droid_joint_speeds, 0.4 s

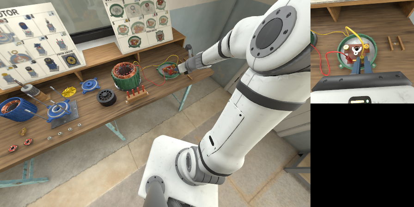R joints -11 13 122 76 26 -103, 573 195 856, 47 53 -71, 75 -66 0, 10. Torso joints 298. Camera -10 170 1316, 51 16 -84, 29 -96 0

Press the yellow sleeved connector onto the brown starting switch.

[0.00, 0.00, 0.00, 0.00, 0.00, 0.00, 0.78, 0.000]
